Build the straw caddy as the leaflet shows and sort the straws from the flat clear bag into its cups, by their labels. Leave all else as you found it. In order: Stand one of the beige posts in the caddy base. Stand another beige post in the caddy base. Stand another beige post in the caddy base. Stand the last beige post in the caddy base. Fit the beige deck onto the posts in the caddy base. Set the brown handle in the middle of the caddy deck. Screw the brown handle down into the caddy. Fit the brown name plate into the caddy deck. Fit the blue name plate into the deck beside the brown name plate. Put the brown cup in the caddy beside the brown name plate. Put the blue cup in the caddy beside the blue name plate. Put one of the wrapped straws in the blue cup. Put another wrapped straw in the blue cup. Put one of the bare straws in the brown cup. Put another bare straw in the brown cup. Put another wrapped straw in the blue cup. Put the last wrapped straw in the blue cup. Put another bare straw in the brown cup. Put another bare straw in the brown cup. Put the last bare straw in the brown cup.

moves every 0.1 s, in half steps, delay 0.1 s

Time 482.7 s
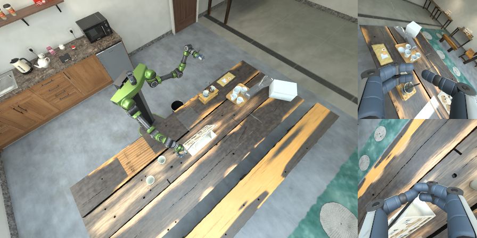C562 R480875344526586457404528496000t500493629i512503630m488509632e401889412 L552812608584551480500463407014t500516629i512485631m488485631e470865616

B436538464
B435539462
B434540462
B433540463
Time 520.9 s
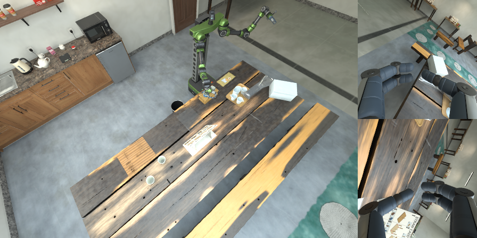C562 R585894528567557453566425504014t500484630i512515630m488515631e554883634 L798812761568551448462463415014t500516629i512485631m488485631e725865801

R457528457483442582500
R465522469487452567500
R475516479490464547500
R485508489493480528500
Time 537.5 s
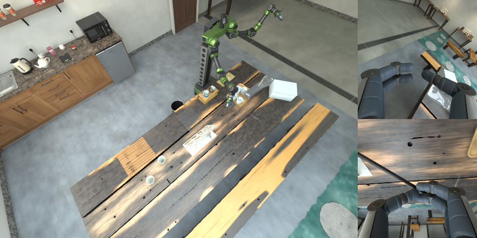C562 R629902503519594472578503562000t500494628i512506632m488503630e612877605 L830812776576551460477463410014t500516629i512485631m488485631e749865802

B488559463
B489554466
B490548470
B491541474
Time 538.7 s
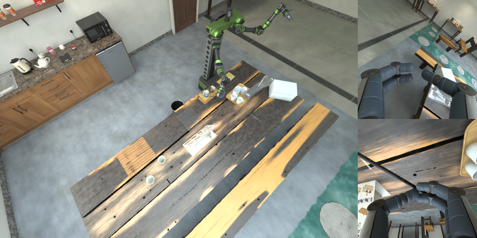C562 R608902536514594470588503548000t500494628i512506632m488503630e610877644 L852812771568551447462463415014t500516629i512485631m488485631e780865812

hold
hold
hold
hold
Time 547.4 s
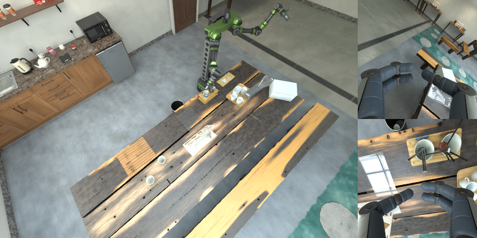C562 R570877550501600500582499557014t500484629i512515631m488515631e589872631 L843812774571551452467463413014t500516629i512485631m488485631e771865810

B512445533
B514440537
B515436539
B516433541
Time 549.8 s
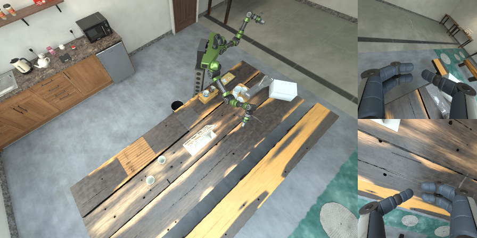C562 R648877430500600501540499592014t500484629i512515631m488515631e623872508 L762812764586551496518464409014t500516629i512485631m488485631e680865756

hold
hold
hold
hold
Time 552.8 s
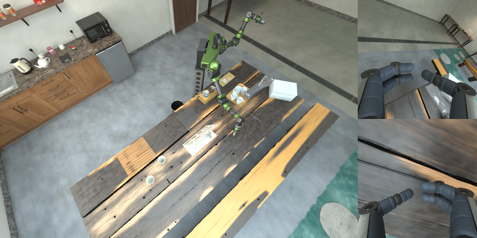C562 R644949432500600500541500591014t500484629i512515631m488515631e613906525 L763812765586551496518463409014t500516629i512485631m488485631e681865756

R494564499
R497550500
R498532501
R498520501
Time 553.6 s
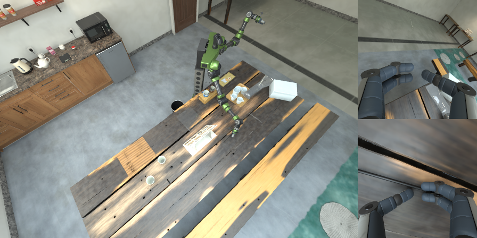C562 R644961432500600500540500592013t500485629i512515631m488515631e613907525 L763812765586551496518463409014t500516629i512485631m488485631e681865756

Rt500499502
Ri500499500
Rt500498502
hold
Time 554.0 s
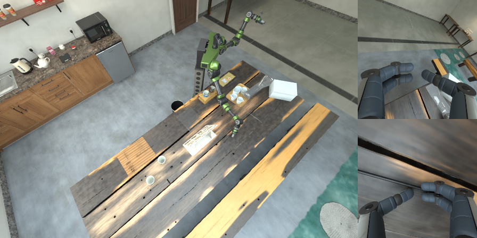C562 R644961432500600499540501592013t500485629i512515631m488515631e613907525 L763812765586551496518463409014t500516629i512485631m488485631e681865756

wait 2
Rt500497503
hold
R500508503501498502500t500502502i500496500m500496500
R498508501503486500500t500504501i500495500m500495500
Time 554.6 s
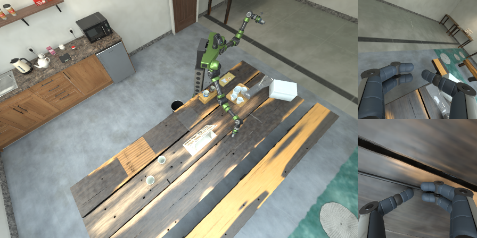C562 R644961432500600499540501592013t500485629i512515631m488515631e613907526 L763812765586551496518463409014t500516629i512485631m488485631e681865756

R500508503503474500500t500505500i500495500m500495500
R500508503503462500500t500505500i500495500m500495500
R498508504502460499500t500504501i500495500m500495500
R497508502500468500500t500504501i500495500m500495500
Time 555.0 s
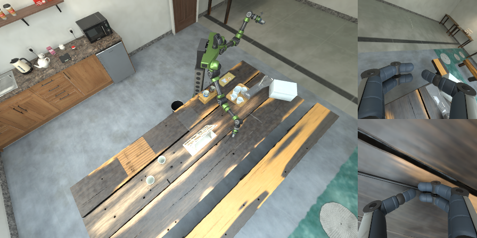C562 R644961431500600500533500595004t500489629i512510631m488510631e612908526 L763812765586551496518463409014t500516629i512485631m488485631e681865756

Rt500500501i500499499m500499499
Rt500503498i500496498m500498499
R496508501t500505496i500494496m500496498
R496502501t500507496i500493496
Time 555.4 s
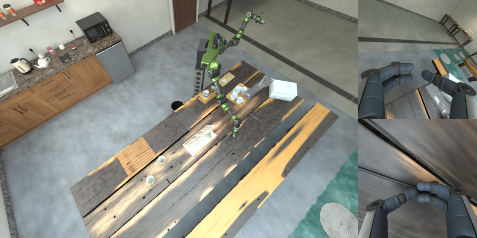C562 R644961432500600500517500599000t500492629i512508631m488506630e611910527 L763812765586551496518463409014t500516629i512485631m488485631e681865756

R496492501
R497476500
R497456500500500500500t500505497
R500438500t500504498i500494497
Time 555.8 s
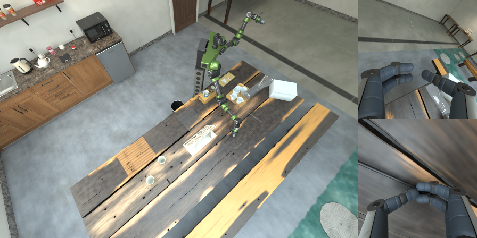C562 R644961432500600500516500599000t500494628i512507631m488503628e610910527 L763812765586551496518463409014t500516629i512485631m488485631e681865756

R498428501t500501499i500496498m500500501
R498432501
R498444501
R497466500
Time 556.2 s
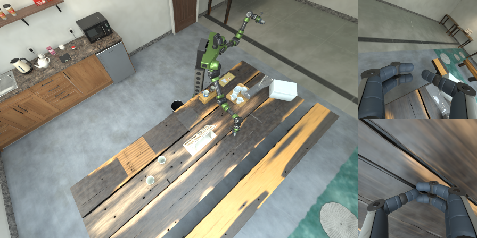C562 R644952432500600500517500599000t500494628i512506631m488503629e611909526 L763812765586551496518463409014t500516629i512485631m488485631e681865756

hold
Rt500503499i500495498m500499500
R498498501
Rt500504498i500495497m500498499
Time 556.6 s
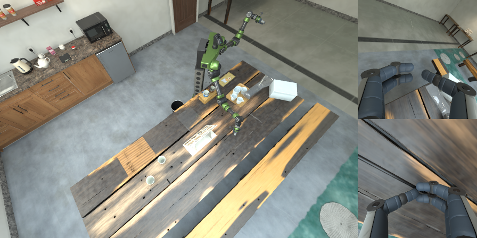C562 R644946432500600500516500599000t500494628i512506631m488503629e611908526 L763812765586551496518463409014t500516629i512485631m488485631e681865756

Rt500502499i500496498m500499500
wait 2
R498498501
hold
R500498503
hold
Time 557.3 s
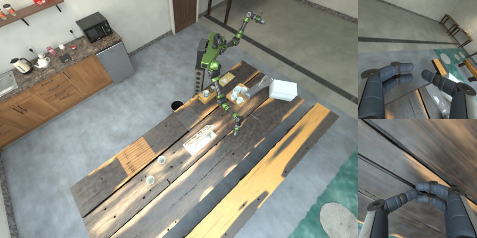C562 R644946432500600500517500599000t500494629i512506632m488503630e611908526 L763812765586551496518463409014t500516629i512485631m488485631e681865756

R498500501
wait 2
R502478496500504497500
R509452491500510493500
R515408484496518488500
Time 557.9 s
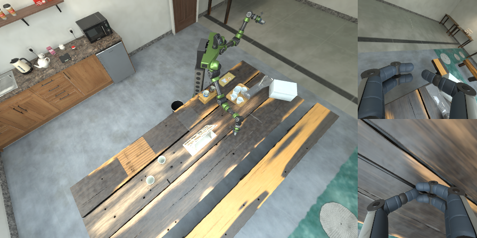C562 R644946432500600500517500599000t500494629i512506632m488503630e611908526 L763812765586551496518463409014t500516629i512485631m488485631e681865756

R521372477495524484500
R524346472493528480500
R526332471493530478500
R527330473491532474500
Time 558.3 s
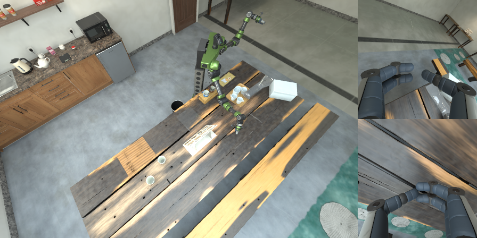C562 R647929429508600497528500596000t500494629i512506632m488503630e613902521 L763812765586551496518463409014t500516629i512485631m488485631e681865756

R527328476490532473500
R525328477488532474500
R525328479487530472500
R523328481487530472500
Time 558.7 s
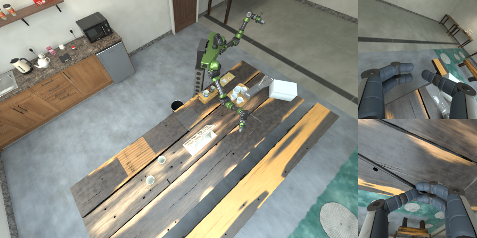C562 R652901424521597489545500590000t500494629i512506632m488503630e617890514 L763812765586551496518463409014t500516629i512485631m488485631e681865756

R523330483486530471500
R521332485485528469500
R521342487485526469500
R515372489487522475500
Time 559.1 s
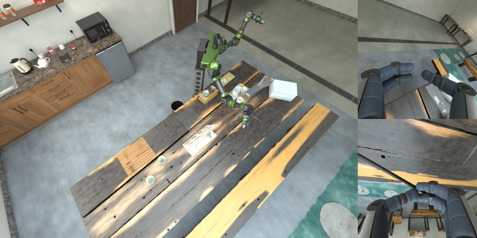C562 R657874421533592477559499581000t500494629i512506632m488503630e620877508 L763812765586551496518463409014t500516629i512485631m488485631e681865756

R510406493490516483500
R505446496495510489500
hold
hold
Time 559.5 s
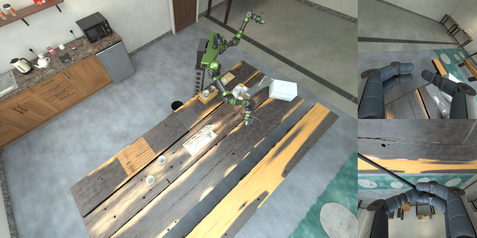C562 R659857419540586468566497575000t500494629i512506632m488503630e621868506 L763812765586551496518463409014t500516629i512485631m488485631e681865756

hold
hold
B500502499
B500507496
R498498501 B500514492
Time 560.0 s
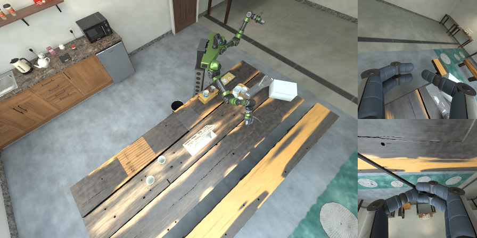C562 R659855419541585467567496574000t500494629i512506632m488503630e621867506 L763812765586551496518463409014t500516629i512485631m488485631e681865756

B500522487
B500529483
B500537479
B501544476
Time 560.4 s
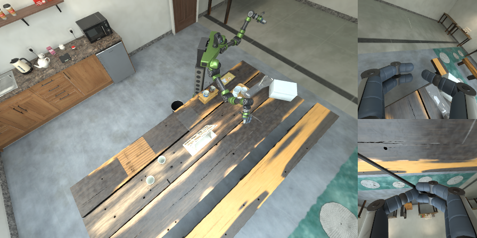C562 R653856423540585466570496572000t500494629i512506632m488503630e619867513 L769811765586551493515464408014t500516629i512485631m488485631e687865761

B501550472
B501555468
B501560465
B502565463
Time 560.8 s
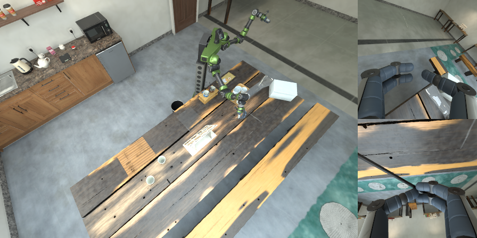C562 R642856438537585463575496566000t500494629i512506632m488503630e614867529 L784812770585551487507463407014t500516629i512485631m488485631e701865771

B502569461
B503572459
B503574457
B503575456
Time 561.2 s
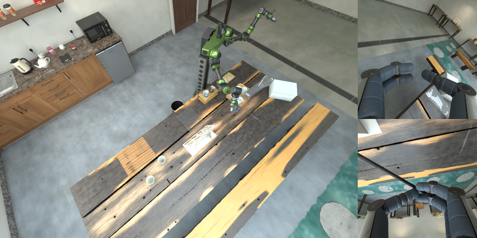C562 R629856455533585460581496558000t500494629i512506632m488503630e610867552 L802811772583551479498463407014t500516629i512485631m488485631e723865783

B502576456
B502576456
B502575457
B503573458
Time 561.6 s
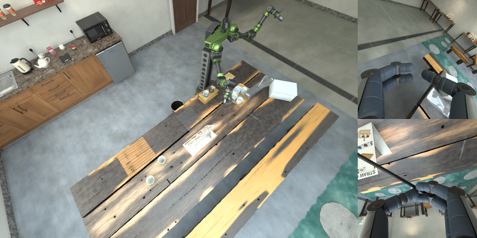C562 R615855480528585456588496548000t500494629i512506632m488503630e607867578 L826812773580551468487463408014t500516629i512485631m488485631e749865793

B503570460
B502567461
B501563463
B501559466
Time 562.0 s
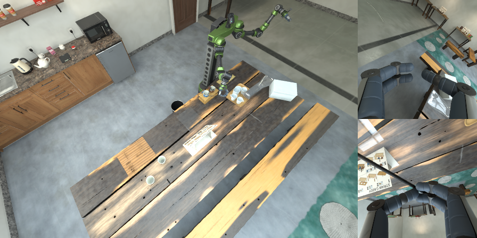C562 R604855508522585452593496536000t500494629i512506632m488503630e609867603 L852812770575551458475463410014t500516629i512485631m488485631e775865799

B501553470
B501548473
B501541476
B501534480
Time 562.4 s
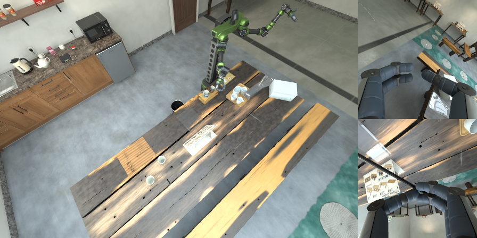C562 R598855528517585450596496527000t500494629i512506632m488503630e611867622 L869812767571551451467463413014t500516629i512485631m488485631e794865803

B500526485
B500519489
B500512493
hold
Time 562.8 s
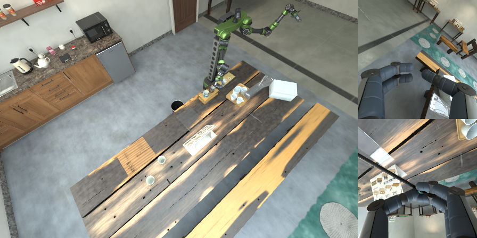C562 R596855538515585450597496522000t500494629i512506632m488503630e614867631 L878812764568551448463463415014t500516629i512485631m488485631e805865803

hold
hold
hold
hold
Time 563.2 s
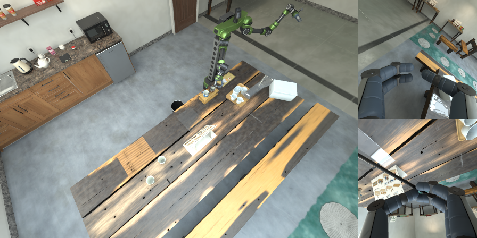C562 R595855539515585450597496522000t500494629i512506632m488503630e614867632 L878812763568551448462463415014t500516629i512485631m488485631e806865803

hold
R510496510492508493500
R517494517483518483500
R534494530465536469500
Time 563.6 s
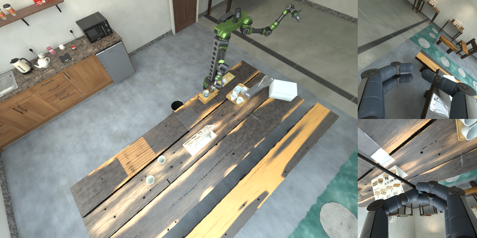C562 R595855539515585449598496521000t500494629i512506632m488503630e614867633 L878812763568551448462463415014t500516629i512485631m488485631e806865803

R546492543448550456500
R551498557437560444500
R550506568431562439500
R535526586431562439500
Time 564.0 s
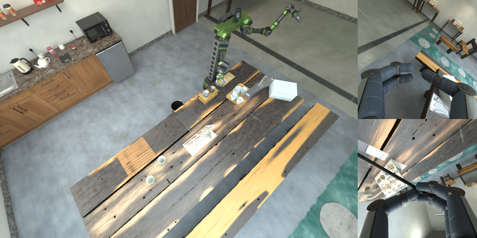C562 R601854543516570431598482505000t500494629i512506632m488503630e617882637 L878812763568551448462463415014t500516629i512485631m488485631e806865803

R515550605436558443500
R484576621449548453500
R457592628461540467500t500503498i500495497m500499499
R442594617473532480500
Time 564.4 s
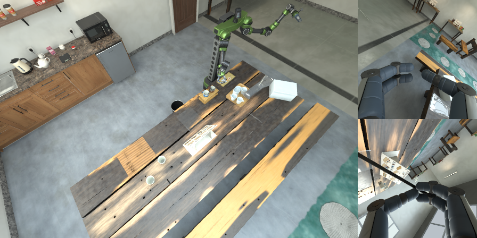C562 R606860558503532405583447485000t500494629i512506632m488503630e623907652 L878812763568551448462463415014t500516629i512485631m488485631e806865803

R439586599482526489500t500504498m500498499
R450566574486520495500
R464546549490514497500t500505497i500494496m500497499
R480526527
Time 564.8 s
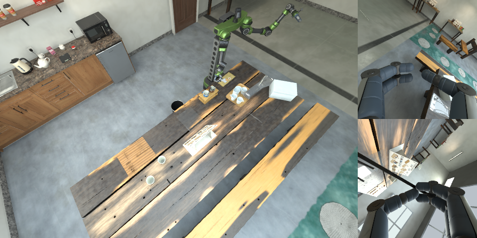C562 R597873575490519402575437480000t500494629i512506632m488503629e622924672 L878812763568551448462463415014t500516629i512485631m488485631e806865803

Rt500503499i500496498m500499500
hold
hold
hold
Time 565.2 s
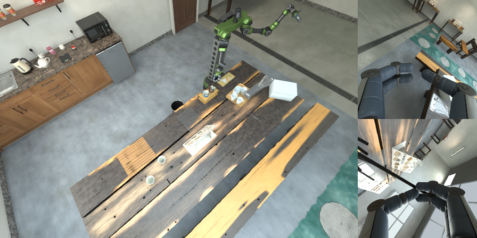C562 R595876579487517402574437479000t500494629i512506632m488503630e622927678 L878812763568551448462463415014t500516629i512485631m488485631e806865803

hold
hold
R496500501
hold
hold
R496500501
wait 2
R496516501
R494536502
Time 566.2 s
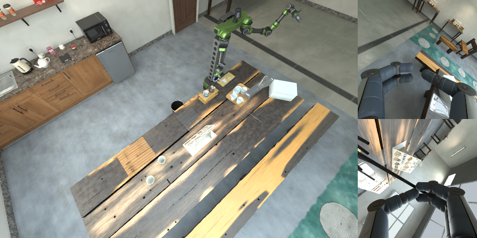C562 R595876579487517402574437479000t500494629i512506632m488503630e622927678 L878812763568551448462463415014t500516629i512485631m488485631e806865803

R493566508
R491590511
R491610514
R490616517
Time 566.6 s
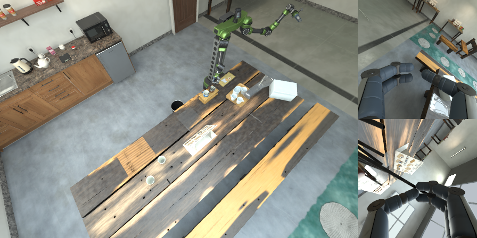C562 R594887580487517402574437479000t500494629i512506632m488503630e623930685 L878812763568551448462463415014t500516629i512485631m488485631e806865803

R492604516
R492586513
R494562509
R496542505i500495497
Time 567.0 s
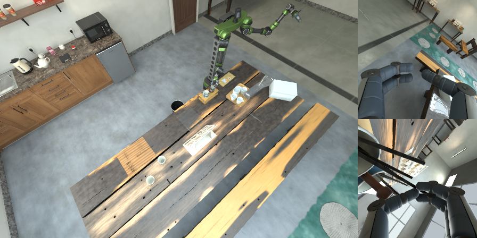C562 R593903582487517402574437479000t500494629i512506632m488503630e625935698 L878812763568551448462463415014t500516629i512485631m488485631e806865803

R497524502t500500499i500499498m500502500
Rt500494500i500504498m500508500
Rt500490501i500508499m500511501
Rt500490501i500509499m500510501
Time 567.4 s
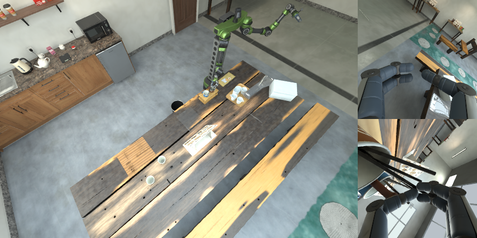C562 R593907582487517402574437479000t500493629i512507631m488505630e626936702 L878812763568551448462463415014t500516629i512485631m488485631e806865803

Rt500494500i500506500
Rt500498500
hold
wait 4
R500484503 Lt500508500i500491500m500492500
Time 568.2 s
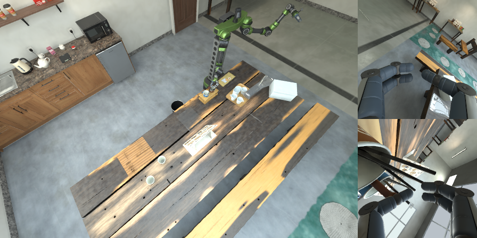C562 R593907582487517402574437479014t500484630i512515631m488515631e625936702 L878812763568551448462463415014t500516629i512485631m488485631e806865803

R502466503t500496500i500504500m500504500 Lt500517500i500483500m500483500
R507434502t500488500i500513500m500513500 Lt500524511i500476511m500476511
R510406503t500480505i500520505m500520505 Lt500517514i500483513m500482513
R511380502t500478514i500523514m500523514
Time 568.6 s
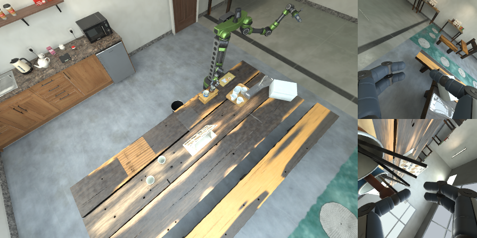C562 R593903582487517402574437479023t500479630i512520631m488519631e625936700 L878812763568551448462463415045t500532632i512470634m488470634e806865803

R510366503i500516513 Lt500505506i500495505m500495505
R510360503
R507358502t500497503i500502503m500503503
R507370502m500501501 Lt500501500
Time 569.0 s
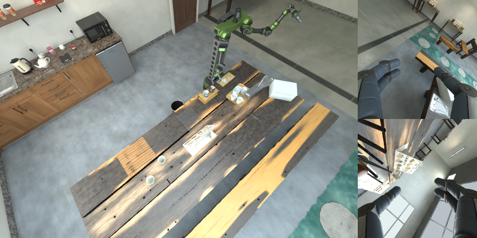C562 R595880583487517402574437479068t500457643i512542645m488542645e623931685 L878812763568551448462463415069t500543644i512457645m488457645e806865803

R504386502
R502416503
R500442503
R500468503
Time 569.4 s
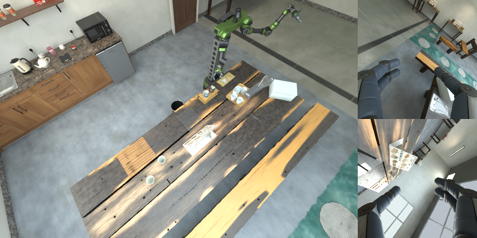C562 R596863583487517402574437479070t500456644i512543646m488543645e622922669 L878812763568551448462463415070t500544644i512457645m488457645e806865803

hold
hold
hold
hold
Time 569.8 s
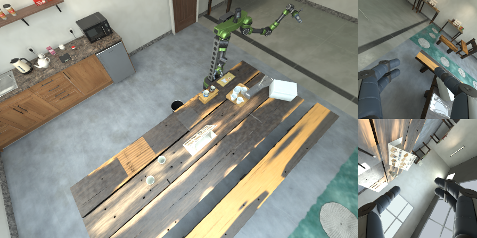C562 R597860583487517402574437479070t500456644i512543646m488543645e621919666 L878812763568551448462463415070t500544644i512457645m488457645e806865803

hold
hold
hold
hold
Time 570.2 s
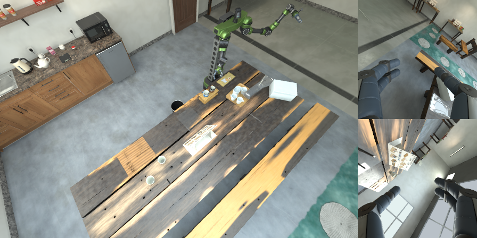C562 R597860583487517402574437479070t500456644i512543646m488543645e621919666 L878812763568551448462463415070t500544644i512457645m488457645e806865803

hold
hold
hold
hold
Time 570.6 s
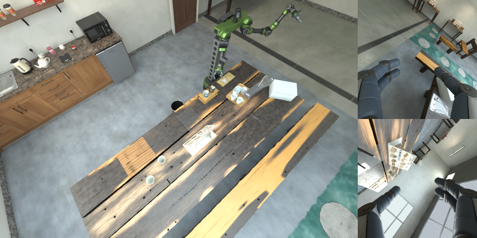C562 R597860583487517402574437479070t500456644i512543646m488543645e621919666 L878812763568551448462463415070t500544644i512457645m488457645e806865803

done
